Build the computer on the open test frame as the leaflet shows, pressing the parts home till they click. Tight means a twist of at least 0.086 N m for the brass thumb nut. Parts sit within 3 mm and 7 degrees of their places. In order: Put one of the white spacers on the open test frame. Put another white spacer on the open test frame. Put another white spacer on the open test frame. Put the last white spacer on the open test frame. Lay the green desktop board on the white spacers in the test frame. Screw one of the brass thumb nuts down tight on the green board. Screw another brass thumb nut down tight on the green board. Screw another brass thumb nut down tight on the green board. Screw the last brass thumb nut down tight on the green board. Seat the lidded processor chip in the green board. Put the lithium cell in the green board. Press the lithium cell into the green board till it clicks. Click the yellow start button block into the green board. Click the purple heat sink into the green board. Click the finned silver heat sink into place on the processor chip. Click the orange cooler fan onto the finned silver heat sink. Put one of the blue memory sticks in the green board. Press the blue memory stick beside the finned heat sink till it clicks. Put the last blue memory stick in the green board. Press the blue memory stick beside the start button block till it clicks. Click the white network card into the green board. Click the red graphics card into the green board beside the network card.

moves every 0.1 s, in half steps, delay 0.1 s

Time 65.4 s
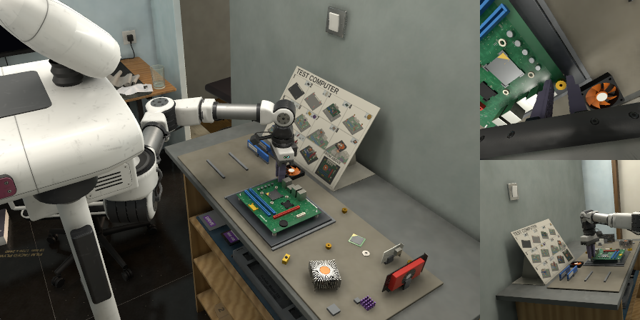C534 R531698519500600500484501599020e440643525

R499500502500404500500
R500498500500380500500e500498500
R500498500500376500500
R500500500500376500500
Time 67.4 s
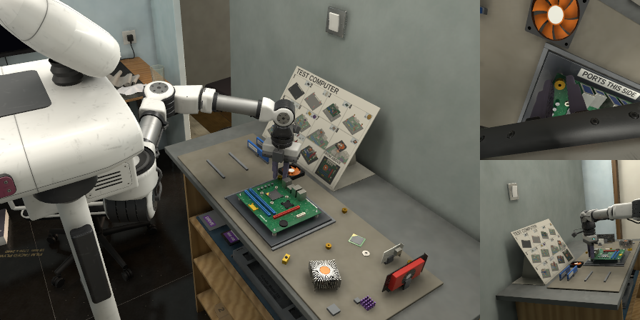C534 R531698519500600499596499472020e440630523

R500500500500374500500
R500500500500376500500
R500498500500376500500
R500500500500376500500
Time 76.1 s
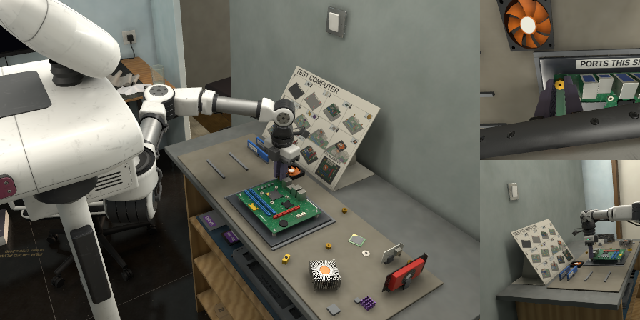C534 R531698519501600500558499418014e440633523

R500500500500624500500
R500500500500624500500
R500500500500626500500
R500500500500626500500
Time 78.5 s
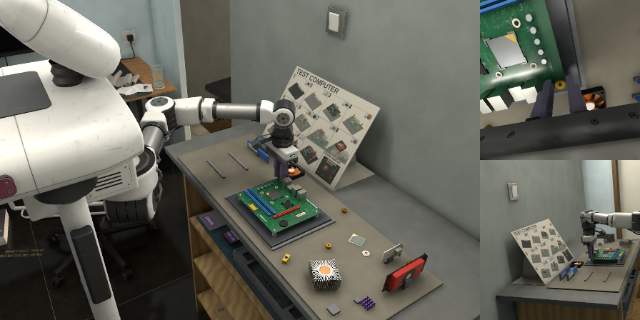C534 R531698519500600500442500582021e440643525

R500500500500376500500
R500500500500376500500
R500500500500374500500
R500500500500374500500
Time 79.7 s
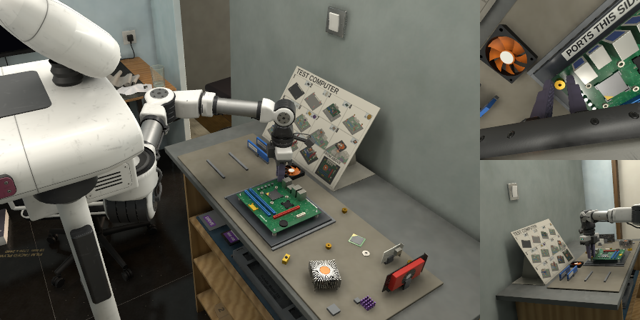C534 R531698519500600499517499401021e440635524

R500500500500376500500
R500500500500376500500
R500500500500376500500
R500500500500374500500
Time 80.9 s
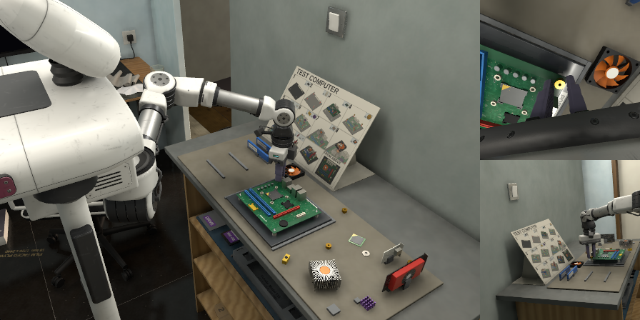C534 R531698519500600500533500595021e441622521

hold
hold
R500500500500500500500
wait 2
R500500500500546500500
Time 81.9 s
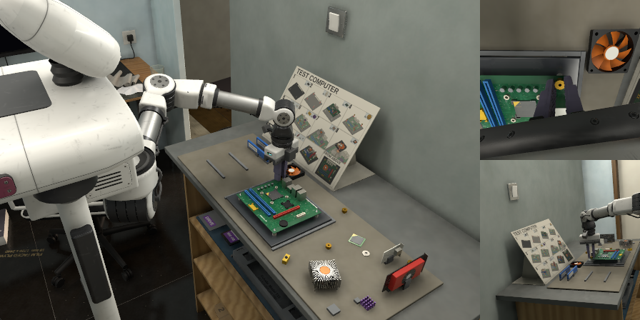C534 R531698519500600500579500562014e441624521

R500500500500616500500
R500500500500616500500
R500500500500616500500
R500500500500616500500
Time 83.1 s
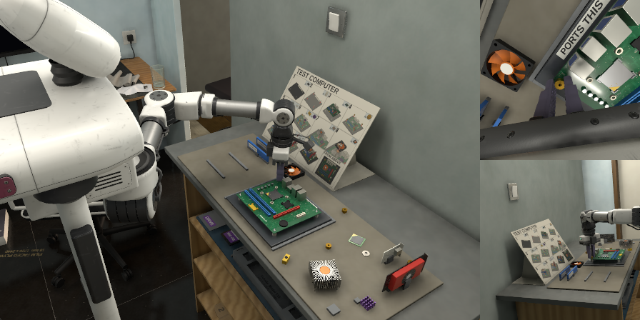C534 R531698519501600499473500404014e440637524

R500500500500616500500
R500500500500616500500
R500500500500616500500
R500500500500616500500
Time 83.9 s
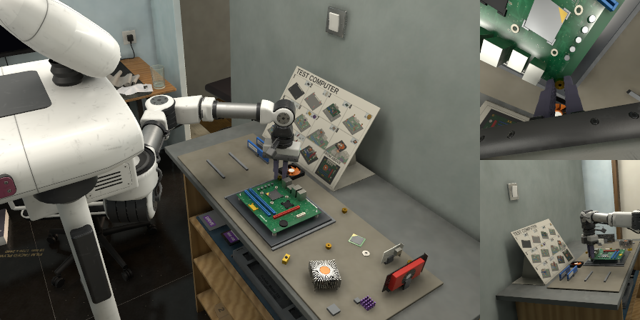C534 R531698519500600499407500536014e440641525

R500498500500616500500
R500498500500616500500
R500498500500608500500
R500498500500570500500
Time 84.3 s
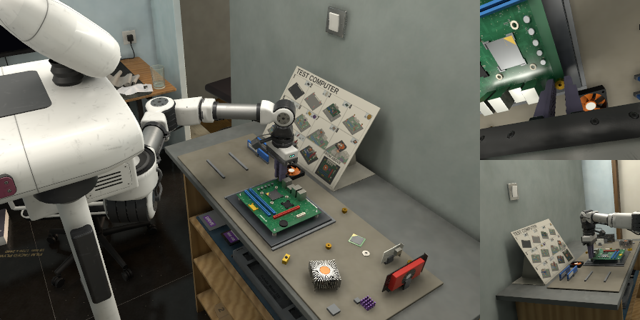C534 R531698519500600500464500593014e440643525

hold
hold
hold
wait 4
R500496500500502500510
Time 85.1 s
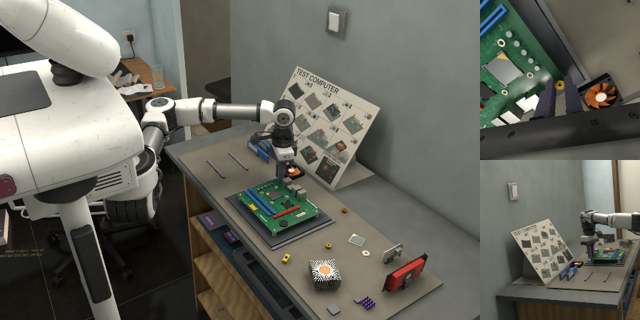C534 R531698519500600500483500599014e440643525

R500496500500502500507
hold
hold
R500502500500472500500e497506500
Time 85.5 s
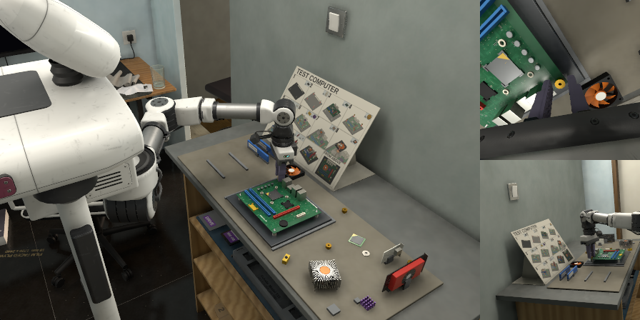C534 R531697519500600500484500599024e440643525

R500502500500424500500
R500500500500390500500
R500500500500378500500
R500500500500376500500
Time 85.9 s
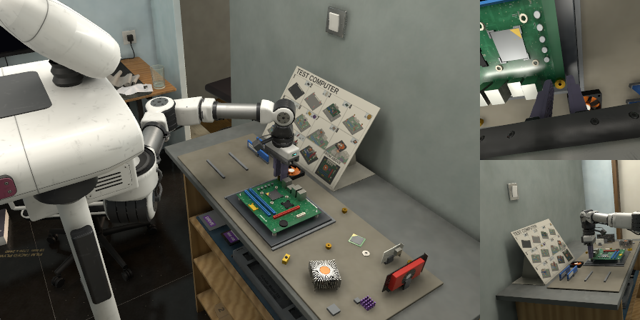C534 R531697519500600500434500575021e440643525

R500500500500374500500
R500500500500374500500
R500500500500374500500
R500500500500376500500e500496500
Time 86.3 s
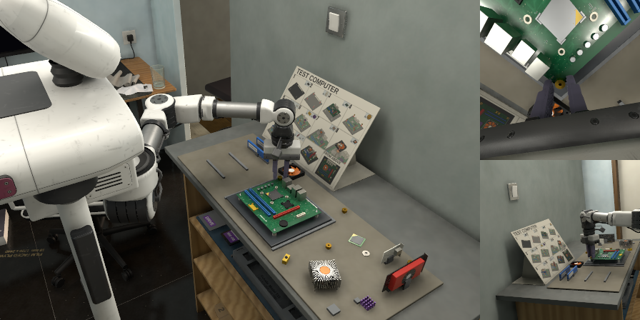C534 R531697519500600500400500495021e440640525

R500500500500376500500
R500500500500376500500
R500500500500374500500
R500500500500374500500
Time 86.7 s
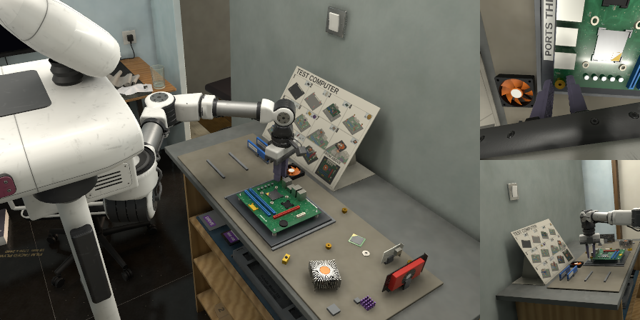C534 R531697519500600499442500419021e440639525

R500500500500376500500
R500500500500376500500
R500500500500374500500
R500500500500374500500
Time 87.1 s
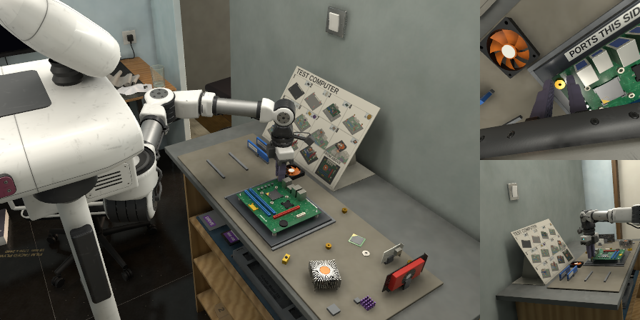C534 R531698519500600499527499404021e440635524

R500498500500376500500
R500500500500376500500
R500500500500376500500
R498500499500374500500
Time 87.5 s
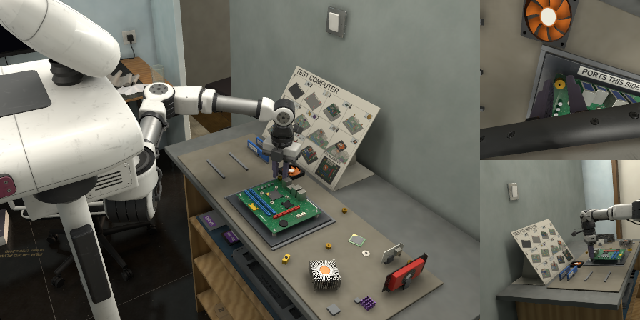C534 R531697519501600499592499462021e440631523

R500500500500374500500
R500498500500376500500e504484495
R500500500500376500500
R500500500500374500500
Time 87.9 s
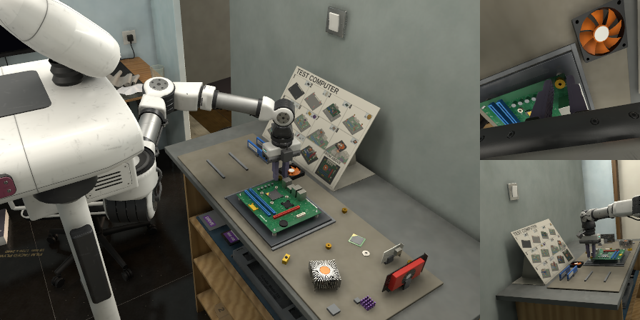C534 R531697519501600500588499548021e440627522

R500500500500374500500
R500500500499402502479
R500500500500450500500
R500500500500486500500
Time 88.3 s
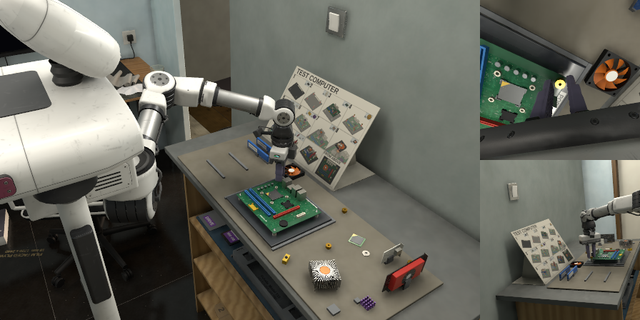C534 R531697519500600500529500596019e441622521

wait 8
R500502500
hold
hold
R500502500500546500500
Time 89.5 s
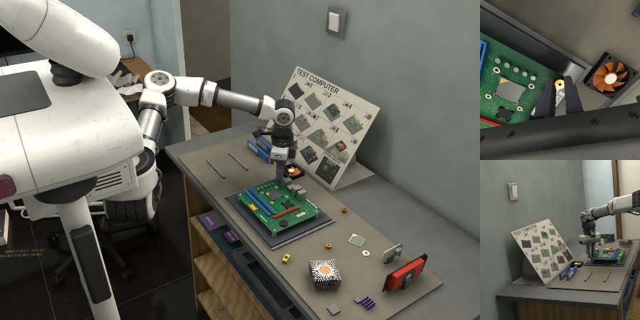C534 R531697519501600500528500596014e441621520

R500502500500592500500
R500502500500614500500
R500502500500616500500
R500502500500618500500
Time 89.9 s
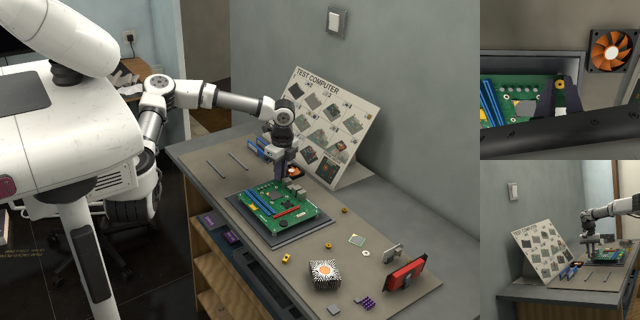C534 R531697519501600500578500562014e441624521

R500502500500618500500
R500502500500616500500
R500502500500616500500e500530507
R500502500500618500500
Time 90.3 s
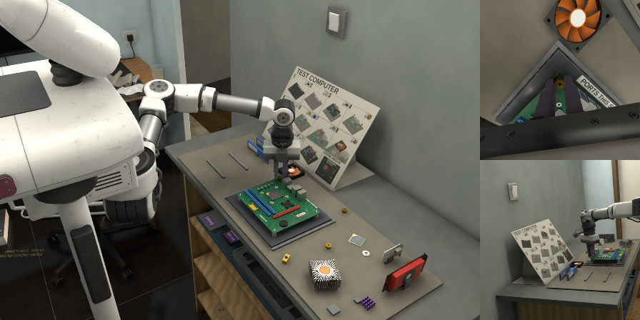C534 R531698519501600500599499484014e440629523

R500502500500618500500
R500502500500616500500
R500502500500616500500
R500502500500618500500
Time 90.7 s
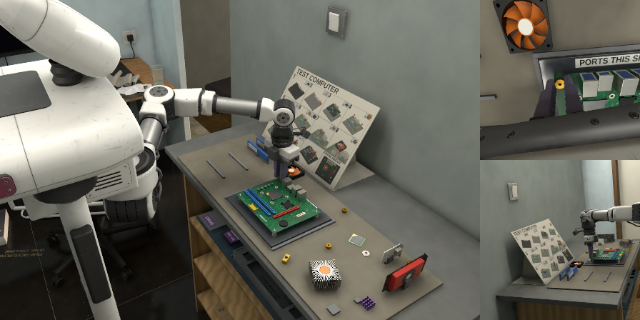C534 R531698519500600500554499416014e440633524

R500500500500500500500
hold
hold
hold
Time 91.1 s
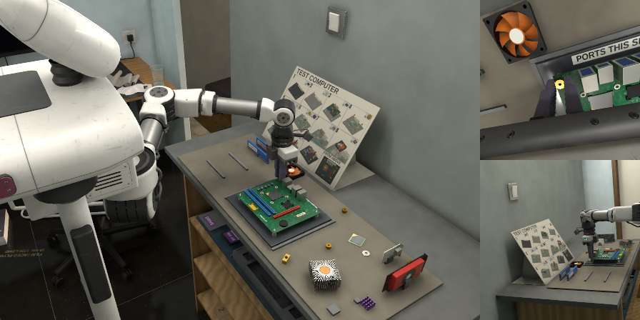C534 R531698519500600500545499411014e440634524

hold
R500500500500504500500
R500500500500528500500
R500500500500556500500
R500500500500572500500
R500500500500570500500
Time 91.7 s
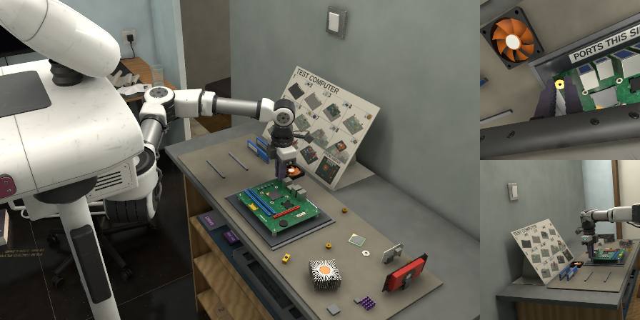C534 R531698519500600500528499404013e440635524

R500500500500546500500
R500500500500520500500
hold
hold
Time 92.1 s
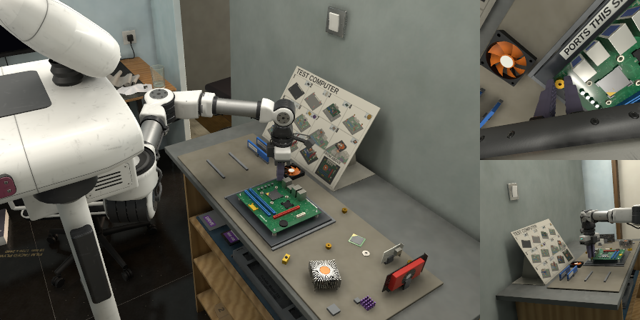C534 R531698519500600500496500400014e440636524

R500500500500502500510
R500500500500502500508
hold
hold
hold
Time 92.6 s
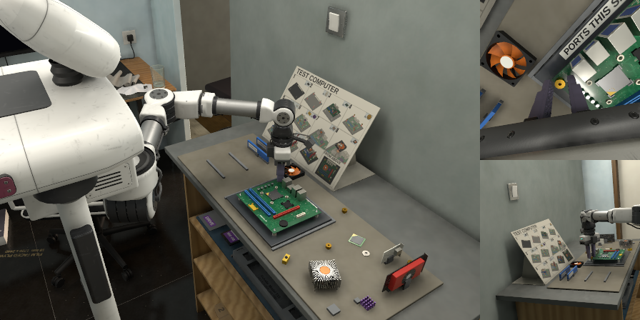C534 R531698519500600500495500400024e440636524

hold
hold
hold
R500482500
R501464498
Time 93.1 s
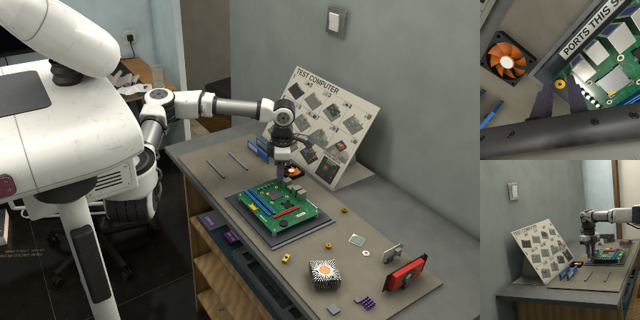C534 R531697519500600500495500400022e440636524

R510452493
R526452482500500500504
R555464464
R578482447
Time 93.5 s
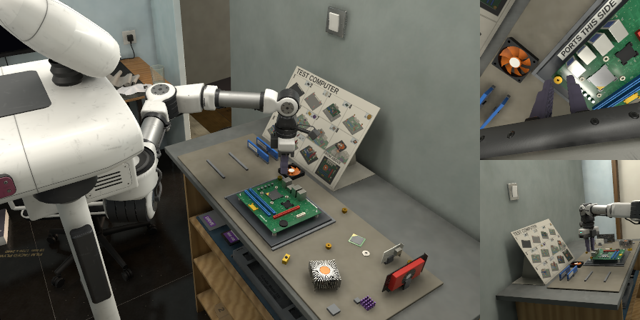C534 R534688517501600500495500400022e442631523

R590494438
R591498436
R592502435
R592506435
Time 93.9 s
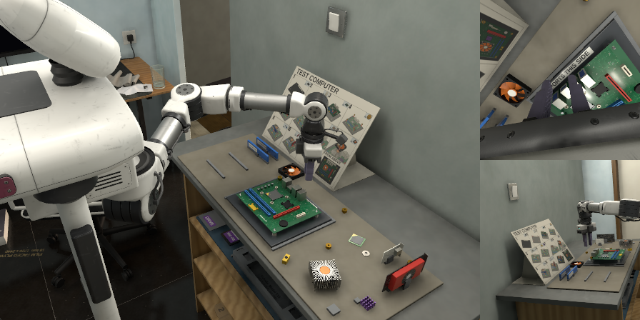C534 R553686504500600499495499400026e461630519

R591514436
R588526441
R573542450
R553552463
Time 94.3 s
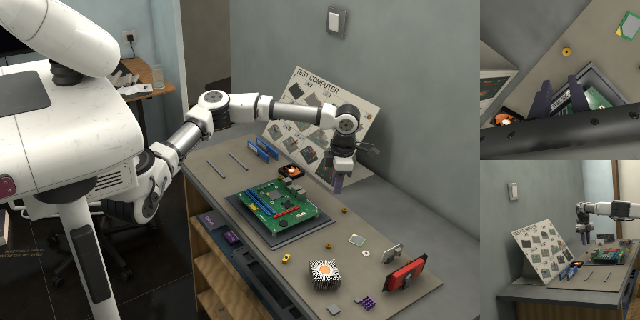C534 R571690491500600499495499400026e481632511

R530548480
R513536492
R501520498
hold
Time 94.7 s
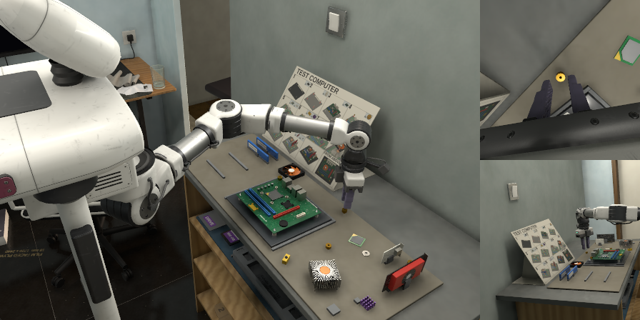C534 R577699487500600499495499400026e488637507

R500500500
hold
R500502500
R500512500502500501500
R500522500
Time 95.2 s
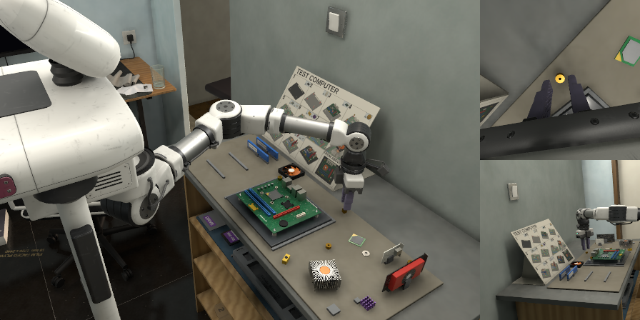C534 R577700487500600500495500400026e488638507

R500526500
R498522499
R498514499
hold
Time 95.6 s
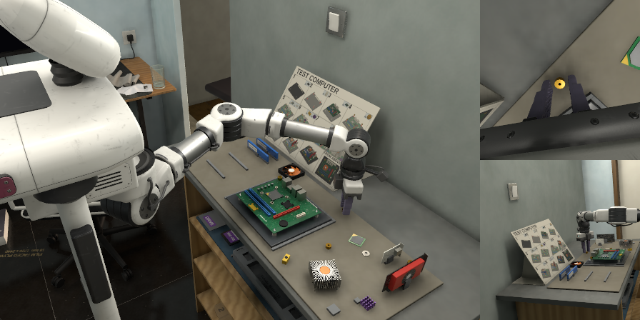C534 R577705487500600500495500400026e489640507

hold
R500500500500500500474
hold
hold
hold
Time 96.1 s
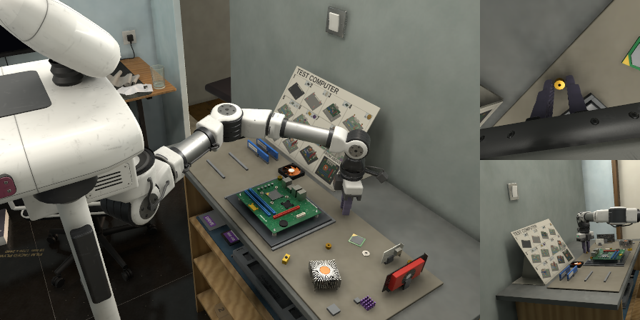C534 R577705487500600500495500400014e489640507

hold
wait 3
R497480500500498500500
R490460503500492500500
R468440506500472500500
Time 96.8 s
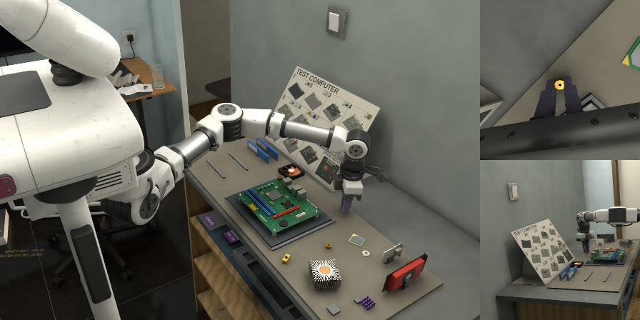C534 R577704487500600500496500400013e489639507

R443436509500450500500
R423444512500430500500e428464536
R412462513500422500500e421466535
R408476515500418500500e415470533
